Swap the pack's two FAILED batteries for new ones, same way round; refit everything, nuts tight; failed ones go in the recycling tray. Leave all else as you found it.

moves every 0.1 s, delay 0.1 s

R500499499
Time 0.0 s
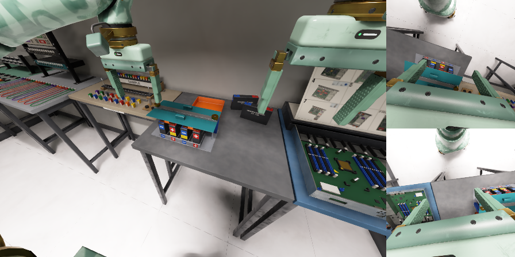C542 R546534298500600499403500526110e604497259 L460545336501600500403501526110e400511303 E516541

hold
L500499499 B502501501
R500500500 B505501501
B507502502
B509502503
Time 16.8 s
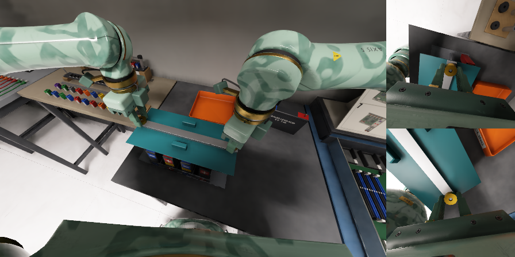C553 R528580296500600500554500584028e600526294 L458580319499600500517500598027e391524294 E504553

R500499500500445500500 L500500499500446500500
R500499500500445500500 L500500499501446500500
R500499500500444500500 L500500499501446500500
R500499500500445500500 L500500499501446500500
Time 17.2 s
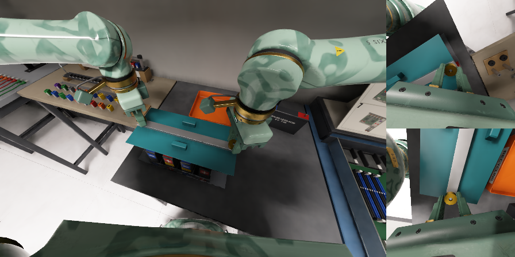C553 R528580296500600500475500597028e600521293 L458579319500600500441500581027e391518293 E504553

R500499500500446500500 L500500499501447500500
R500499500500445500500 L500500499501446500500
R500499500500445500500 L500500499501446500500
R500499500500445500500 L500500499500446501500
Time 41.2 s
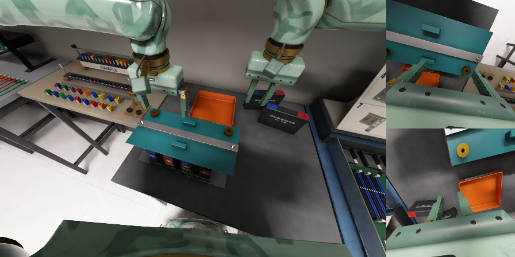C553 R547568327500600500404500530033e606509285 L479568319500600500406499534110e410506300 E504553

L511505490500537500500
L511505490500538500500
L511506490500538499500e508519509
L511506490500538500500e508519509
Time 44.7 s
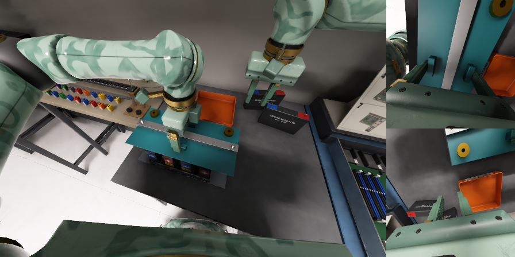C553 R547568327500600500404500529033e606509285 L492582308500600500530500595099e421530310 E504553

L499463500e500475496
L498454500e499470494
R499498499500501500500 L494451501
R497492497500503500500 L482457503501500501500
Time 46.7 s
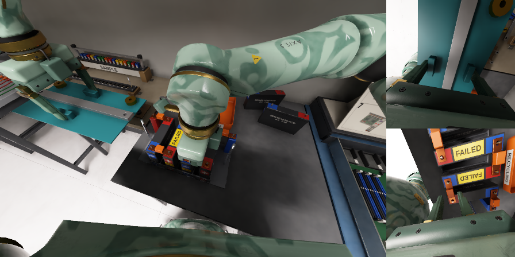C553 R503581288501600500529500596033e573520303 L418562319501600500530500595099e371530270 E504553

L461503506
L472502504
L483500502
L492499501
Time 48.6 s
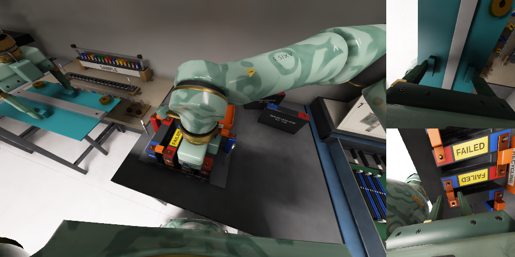C553 R503586288500600500530500595033e573523303 L400565321501600500530500595099e367533262 E504553

hold
hold
R501499499500500500466
hold
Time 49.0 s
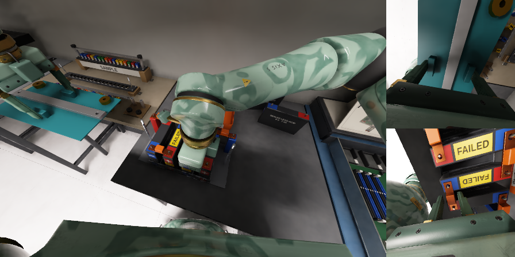C553 R503589288500600500530500595033e573525304 L400565321501600500530500595099e367533262 E504553

hold
hold
R500498500
R500490500
R502480500
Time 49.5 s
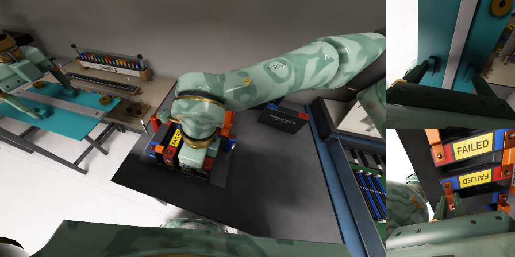C553 R503588288500600500530500595017e573524304 L400565321501600500530500595099e367533262 E504553

R514470502
R527465504
R541471507
R551482510
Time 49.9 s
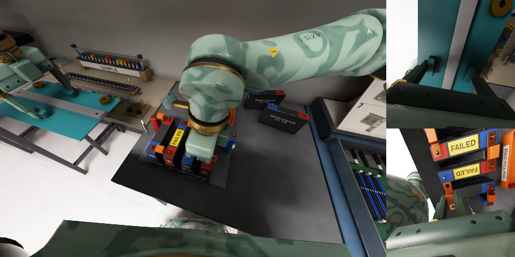C553 R508577290500600500530500595017e580517301 L400565321501600500530500595099e367533262 E504553

R555490511
R556496511
R556501511
R556506511500499499500
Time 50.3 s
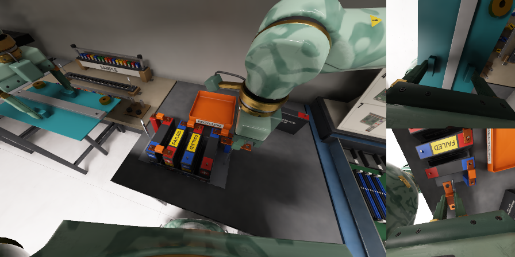C553 R530572294500600500530500595017e603515290 L400565321501600500530500595099e367533262 E504553

R554513511
R551521511
R545532509
R538540507
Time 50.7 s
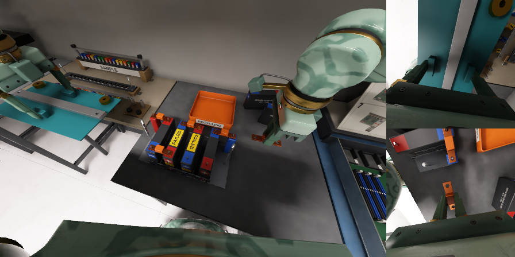C553 R553577300500600499529501596017e621520275 L400565321501600500530500595099e367533262 E504553

R529548506
R521552504
R513552502501500500500
R508549501
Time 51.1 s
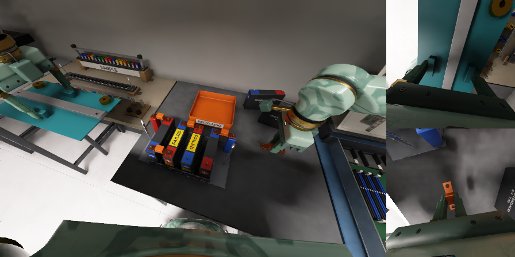C553 R565597302500600499529501596017e628530268 L400565321501600500530500595099e367533262 E504553

R504537500
R501523499
R500510500
R500503499
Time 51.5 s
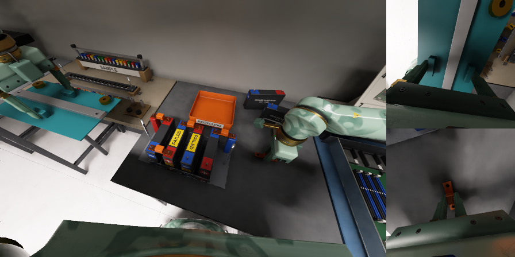C553 R567612303500600500529500596017e628538268 L400565321501600500530500595099e367533262 E504553

hold
hold
R501501499500500500515
hold
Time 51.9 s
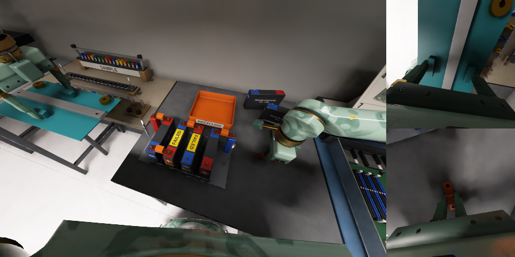C553 R567613303500600500529500596017e628538268 L400565321501600500530500595099e367533262 E504553

hold
hold
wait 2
R500495500
R500487499
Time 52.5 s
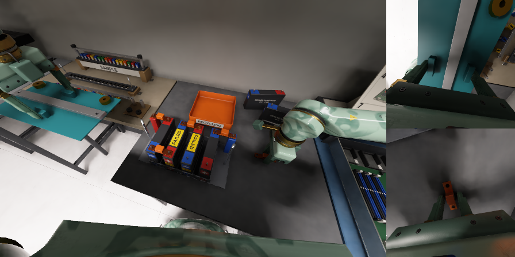C553 R567613303500600500529500596032e628538268 L400565321501600500530500595099e367533262 E504553

R498475499
R496461499
R492452499e498476501
R488450498
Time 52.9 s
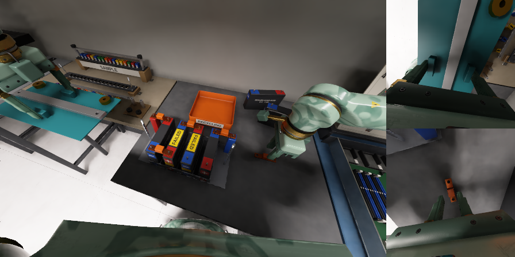C553 R566600303500600500529500596032e628534267 L400565321501600500530500595099e367533262 E504553

R482452498
R475455498
R466461498
R459468497
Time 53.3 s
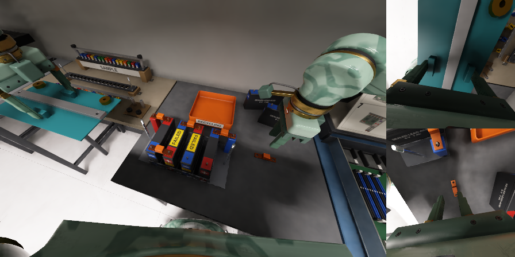C553 R557580302500600500529500596032e624524271 L400565321500600500530500595099e367533262 E504553

R454477496499500500503
R450485496
R448493496
R448499497
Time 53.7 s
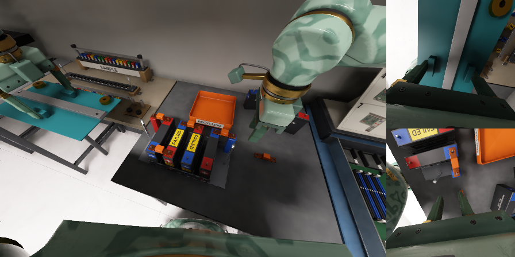C553 R537572301501600500529500596035e610517285 L400565321500600500530500595099e367533262 E504553

R448504497
R447508496
R447509497
R448510497
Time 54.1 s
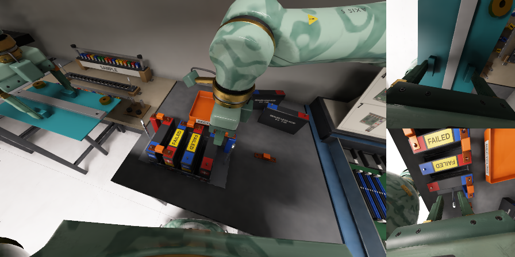C553 R512574299501600499529500596035e584516299 L400565321500600500530500595099e367533262 E504553

R448510497
R448510497
R448509497
R449509497
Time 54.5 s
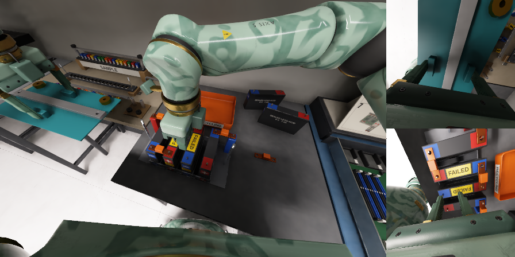C553 R489578298501600499529500596035e561519303 L400565321500600500530500595099e367533262 E504553

R457508498
R469506499
R483504499
R493502500
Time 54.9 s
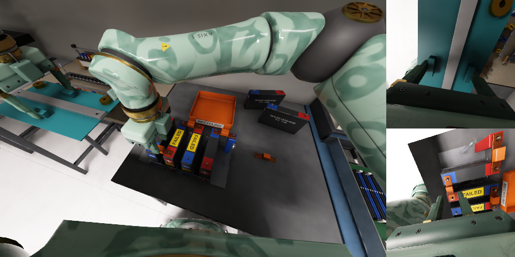C553 R476581297501600499529500596035e549520303 L400565321501600500530500595099e367533262 E504553

hold
hold
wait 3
R502500500
hold
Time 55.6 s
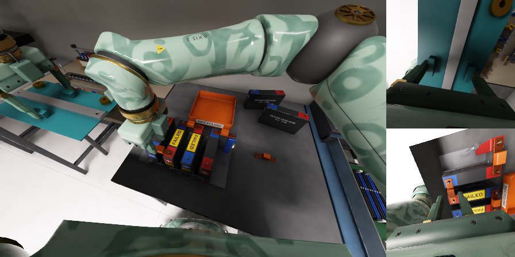C553 R475581297500600500529500596035e547521303 L400565321501600500530500595099e367533262 E504553

hold
hold
R500507499
R501514499
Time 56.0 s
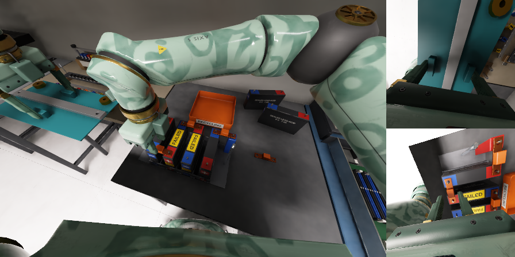C553 R475581297500600500529500596035e547521303 L400565321501600500530500595099e367533262 E504553

R501518499
R500516500
R500510500
hold
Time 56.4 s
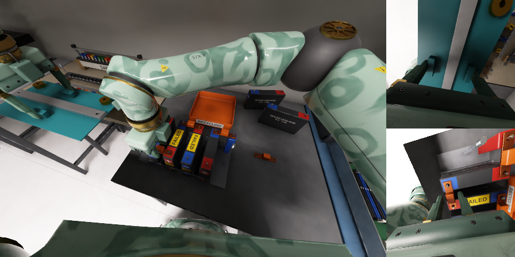C553 R475589297500600500529500596035e547525303 L400565321501600500530500595099e367533262 E504553

hold
R501499499500500500465
hold
R500499499
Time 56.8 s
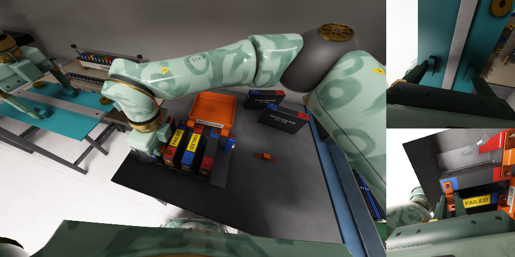C553 R475589297500600500529500596017e547525303 L400565321501600500530500595099e367533262 E504553

hold
R500498499
R501490499
R502481499
R511470501
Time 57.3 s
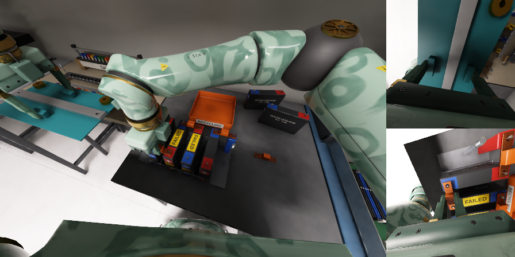C553 R475586297500600500529500596017e547524303 L400565321501600500530500595099e367533262 E504553

R522463504
R536470507
R547483510500500500500
R553493511
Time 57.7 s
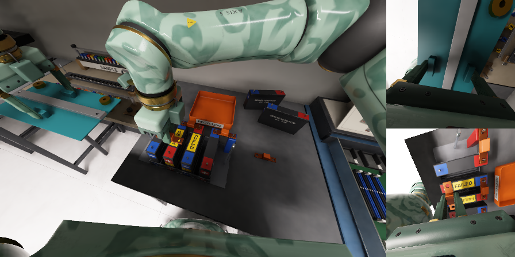C553 R489573300500600500529500596017e562515302 L400565321501600500530500595099e367533262 E504553

R554499511
R555503511
R554505511
R554508511
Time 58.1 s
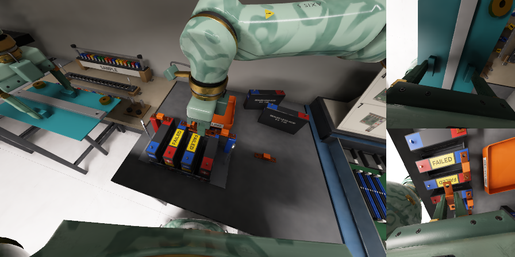C553 R512574306499600500529500596017e585515299 L400565321501600500530500595099e367533262 E504553

R553509511
R554510511
R553511511
R552513511
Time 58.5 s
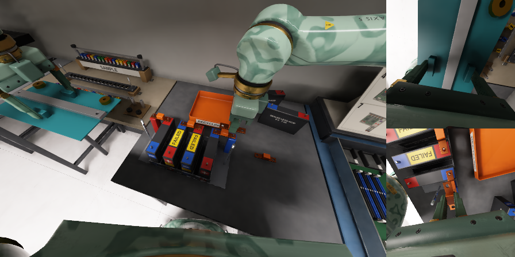C553 R532577310500600500529500596017e600517292 L400565321501600500530500595099e367533262 E504553

R552515511
R552517511
R551520510
R549523510
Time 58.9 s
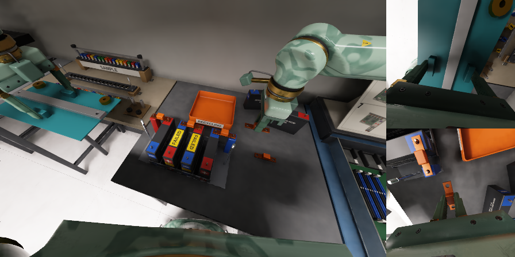C553 R554584315500600500529501596017e615521281 L400565321501600500530500595099e367533262 E504553

R546526510
R543532510
R537537507
R527540505
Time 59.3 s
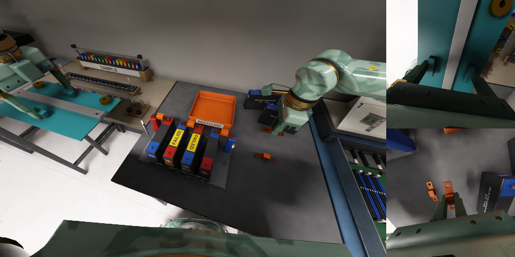C553 R575599320500600499529501596017e626530271 L400565321501600500530500595099e367533262 E504553

R517540504
R509532502
R503521500
R500509499
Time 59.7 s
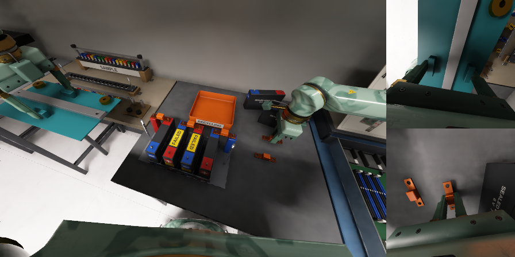C553 R580612321500600499529501596017e626535270 L400565321501600500530500595099e367533262 E504553

hold
hold
R500500499500500500515 L501498500
hold
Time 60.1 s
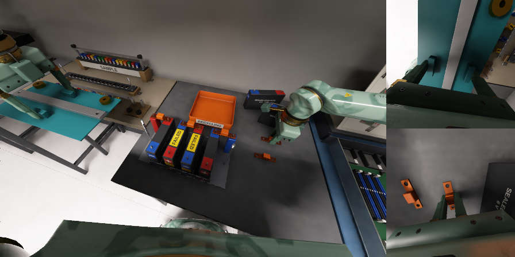C553 R580614321500600500529500596017e626536271 L400565321501600500530500595099e367533262 E504553

hold
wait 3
R500498500
R499491500
R497482499
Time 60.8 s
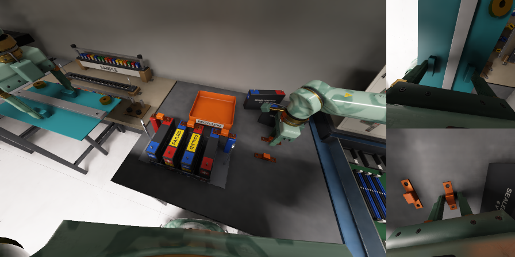C553 R579613321500600500529500596032e626536271 L400565322501600500530500595099e367533262 E504553

R489470499
R479462499
R469461500
R462465500
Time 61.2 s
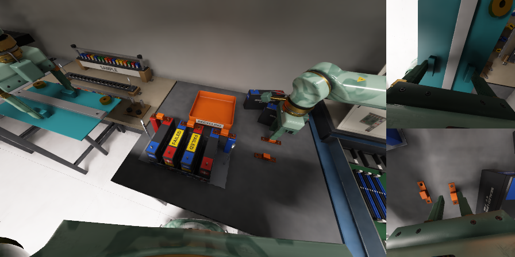C553 R573600321500600500529500596032e625532272 L400565322500600500530500595099e367533262 E504553

R457470499
R454474499500500501503
R452478500
R450481500
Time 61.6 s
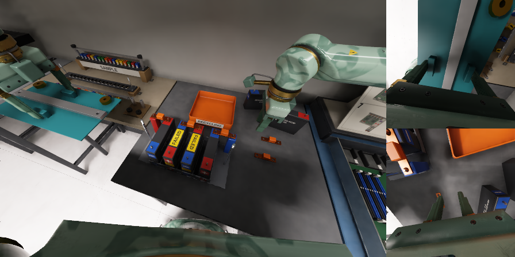C553 R554588321500600500529500596035e617525281 L400565322500600500530500595099e367533262 E504553

R450483500500500500500
R449484500
R450486499
R449487500
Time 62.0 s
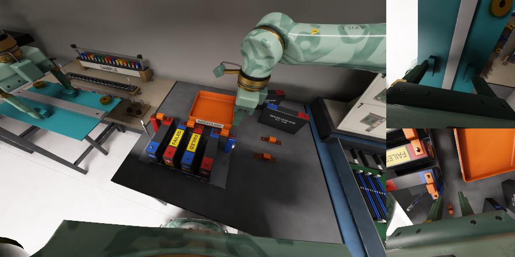C553 R532581321501600500530500596035e601521292 L400565322500600500530500595099e367533262 E504553

R449489500
R448492499
R449497500
R453503500
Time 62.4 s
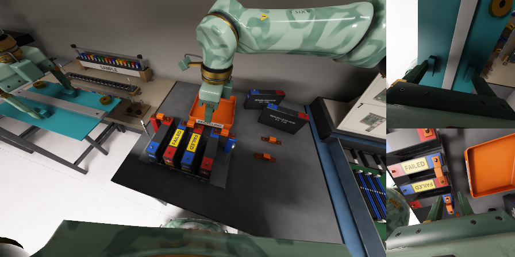C553 R510577321501600500530500596035e582518300 L400565322500600500530500595099e367533262 E504553

R468510500
R484513500
R495510500
hold
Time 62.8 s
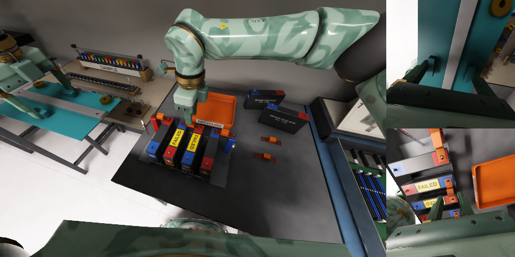C553 R498581321501600500530500596035e568520303 L400565322501600500530500595099e367533262 E504553

hold
hold
R501507499
R502514499
R502518499
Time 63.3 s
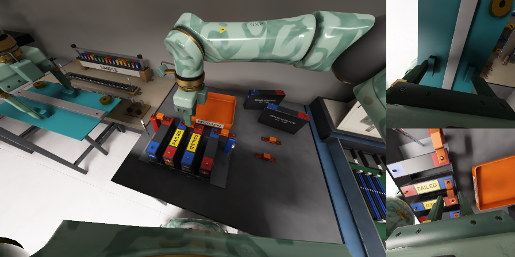C553 R498582321500600500529500596035e568522304 L400565322501600500530500595099e367533262 E504553

R501516500
R500509499
hold
hold
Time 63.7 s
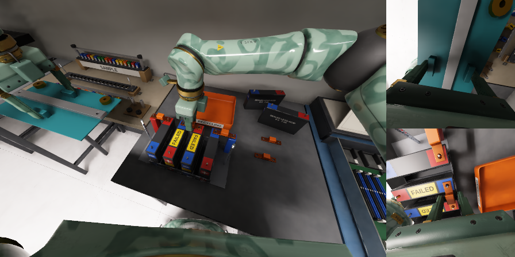C553 R498589321500600500529500596035e568526304 L400565322501600500530500595099e367533262 E504553

R501499500500500500465
hold
hold
R500500499
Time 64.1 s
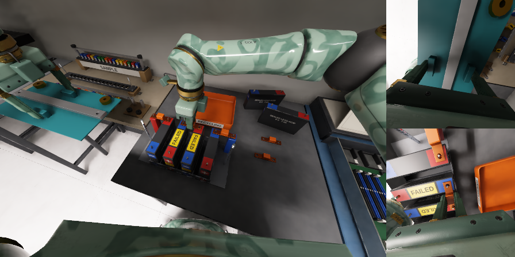C553 R498589321500600500529500596017e568526304 L400565322501600500530500595099e367533262 E504553

R500498499
R500490499
R504481499
R520477498
R537477498
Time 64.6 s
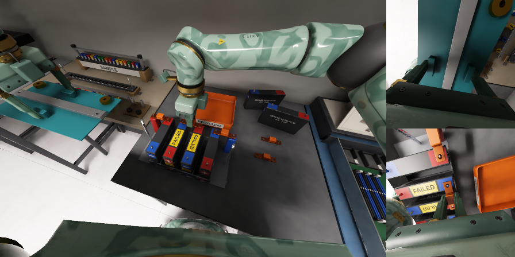C553 R500584321500600500529500596017e572522303 L400565322501600500530500595099e367533262 E504553

R549486497
R555496497
R557504497
R556508498
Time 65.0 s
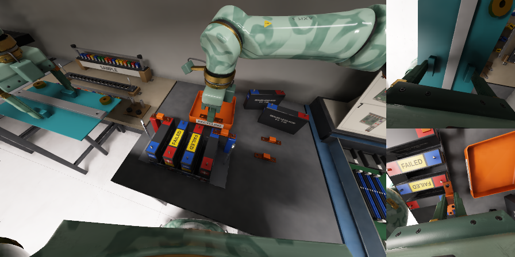C553 R520579321499600500529500596017e592520297 L400565322501600500530500595099e367533262 E504553

R556511498
R555515497
R553520497
R550526498
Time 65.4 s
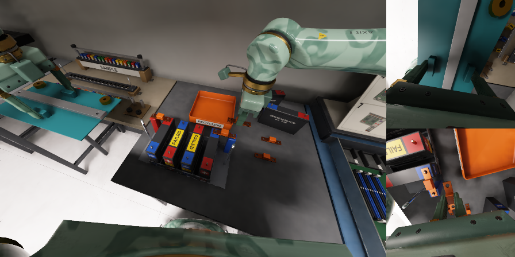C553 R541584320500600500529500596017e606522289 L400565322501600500530500595099e367533262 E504553

R543534498
R536541498
R525544499
R515544500
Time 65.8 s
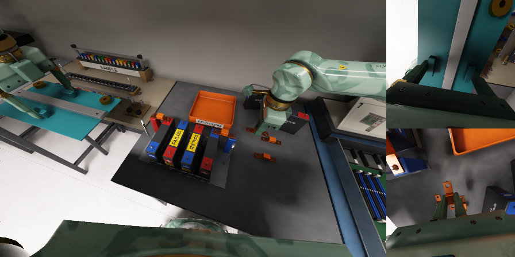C553 R561601320500600500529500596017e619532279 L400565322501600500530500595099e367533262 E504553

R507534500
R502521499 L500498499
R500509499
hold
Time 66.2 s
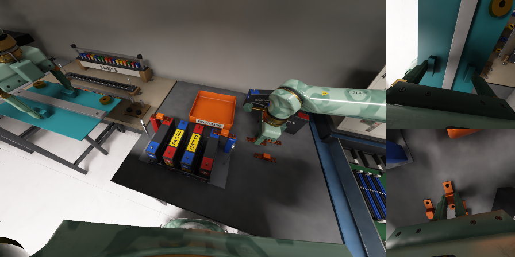C553 R564613320500600500529500596017e620537279 L400565321501600500530500595099e367533262 E504553

R500501499
hold
R500501499500500500515
hold
hold
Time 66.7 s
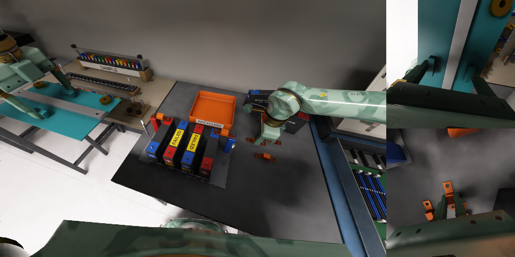C553 R564613320500600500529500596025e620537279 L400565321501600500530500595099e367533262 E504553

hold
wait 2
R500498499
R500491499
R499481499500501500500
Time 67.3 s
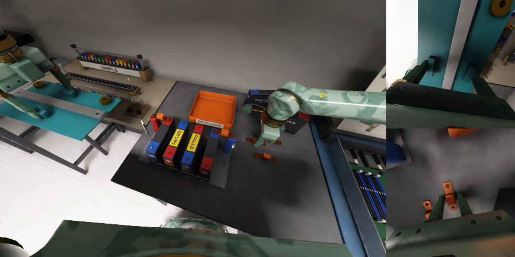C553 R563614320500600500529500596032e620537279 L400565321501600500530500595099e367533262 E504553

R494467498500504500500
R489456498500507500500
R480454497500512500500
R471456495500517500500
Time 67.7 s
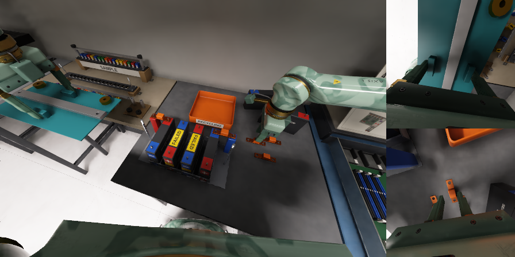C553 R561601320500600500535500594032e619531279 L400565321501600500530500595099e367533262 E504553

R464463494500521500500
R457469494500525501514
R452477493499528501500
R450483493499530500500
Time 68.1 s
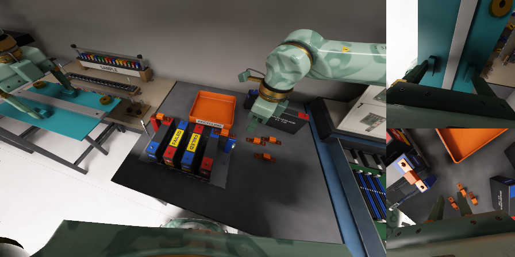C553 R546585318500600500561500579043e611525286 L400565321500600500530500595099e367533262 E504553

R449488492500530500500
R447491492500531501500
R448495492500531501500
R447497492500532500500
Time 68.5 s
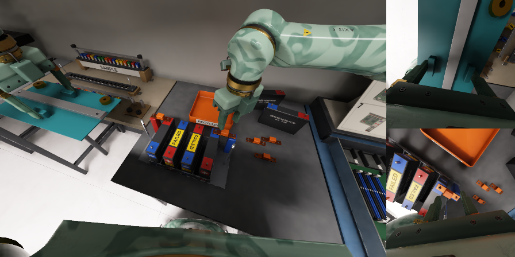C553 R521578314500600500592500539046e589524299 L400565321500600500530500595099e367533262 E504553

R448499493500531500500
R447502493501531501500
R450507493501530501500
R455512493500527501500
